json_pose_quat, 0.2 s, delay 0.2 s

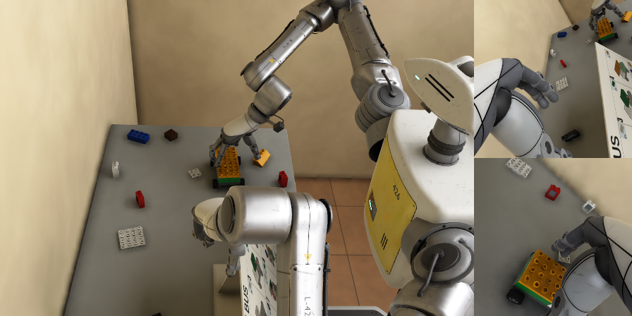R 418 -365 94, -8 -1 -100, 99 10 -8, 104, tips 9 -10 133, 25 111 135, 7 112 135, -11 44 71. L 479 181 370, 0 0 -100, -45 89 0, 67, tips 12 -9 134, 25 -92 136, 7 -92 135, -11 -43 71. Base. Camera 511 738 1076, -6 -75 -66, -100 3 6
{"right": {"position": [0.418, -0.365, 0.094], "rotation": [0.025, -0.670, -0.741, 0.028], "gripper": 0.104, "thumb": [0.009, -0.010, 0.133], "index": [0.025, 0.111, 0.135], "middle": [0.007, 0.112, 0.135], "ring": [-0.011, 0.044, 0.071]}, "left": {"position": [0.479, 0.181, 0.370], "rotation": [0.000, -0.230, 0.973, 0.002], "gripper": 0.067, "thumb": [0.012, -0.009, 0.134], "index": [0.025, -0.092, 0.136], "middle": [0.007, -0.092, 0.135], "ring": [-0.011, -0.043, 0.071]}, "base": [0.000, 0.000, 0.000]}

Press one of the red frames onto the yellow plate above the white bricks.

{"right": {"position": [0.441, -0.357, 0.093], "rotation": [0.022, -0.709, -0.704, 0.025], "gripper": 0.082, "thumb": [0.011, 0.004, 0.134], "index": [0.025, 0.101, 0.135], "middle": [0.006, 0.096, 0.135]}, "left": {"thumb": [0.011, -0.009, 0.134]}}
